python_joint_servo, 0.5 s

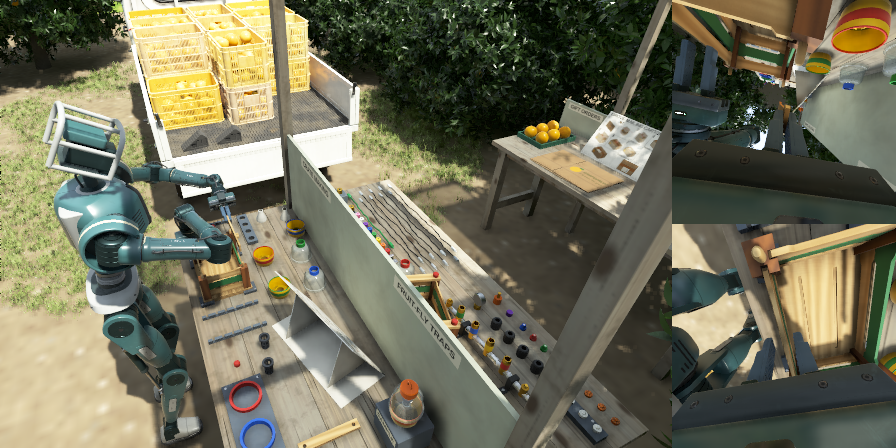R joints 76 12 -99 116 -107 87 17, 285 16 137, 0 -1 -100, 100 -2 0, 27. L joints 44 51 -56 97 -51 55 -77, 447 92 214, -1 -94 -34, 100 -2 0, 5. Torso joints 492. Base. Camera 243 -1412 1297, 34 72 -61, 90 -43 0
right.servo_j([1.332, 0.211, -1.721, 2.032, -1.870, 1.510, 0.297])
right.gripper.move(0.027)
left.servo_j([0.763, 0.884, -0.986, 1.690, -0.898, 0.954, -1.348])
left.gripper.move(0.005)
torso.move(0.492)
base.move(0.000, 0.000, 0.000)

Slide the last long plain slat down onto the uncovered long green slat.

right.servo_j([1.530, 0.231, -1.480, 1.977, -1.576, 1.673, 0.192])
right.gripper.move(0.030)
left.servo_j([0.763, 0.883, -0.986, 1.688, -0.897, 0.955, -1.349])
left.gripper.move(0.000)
